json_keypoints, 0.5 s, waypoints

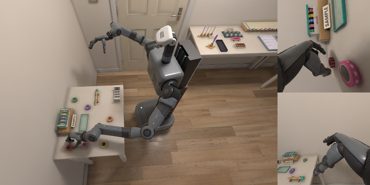R 494 -325 287, 48 64 -61, 87 -45 21, 96, tips 17 -13 122, 29 106 124, 6 107 125, -18 107 121. L 815 293 43, 69 38 -62, -58 80 -15, 37, tips 17 -10 124, 27 -83 125, 6 -44 75, -13 -40 66. Base. Camera 439 606 1105, -16 -48 -86, -96 27 3
{"right": {"points": [437.2, -401.5, 360.1, 444.1, -299.1, 275.1, 544.8, -351.3, 299.5], "thumb": [16.8, -12.7, 121.9], "index": [29.1, 105.9, 123.5], "middle": [5.6, 107.0, 124.6], "ring": [-18.0, 106.8, 121.1]}, "left": {"points": [732.0, 246.8, 117.3, 798.1, 315.5, 39.1, 831.0, 269.8, 47.5], "thumb": [17.1, -9.8, 123.7], "index": [26.8, -82.8, 125.3], "middle": [5.6, -43.7, 75.4], "ring": [-13.1, -40.2, 66.4]}, "base": [0.0, 0.0, 0.000]}

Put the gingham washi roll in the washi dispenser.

{"right": {"points": [437.5, -401.4, 360.0, 444.4, -299.0, 275.0, 545.0, -351.2, 299.4]}, "left": {"points": [760.8, 260.9, 94.4, 831.1, 323.9, 17.2, 855.8, 289.4, 23.5], "thumb": [17.1, -20.9, 123.7], "index": [25.8, -71.6, 125.3], "middle": [5.6, -43.9, 75.8], "ring": [-13.1, -40.2, 66.3]}}
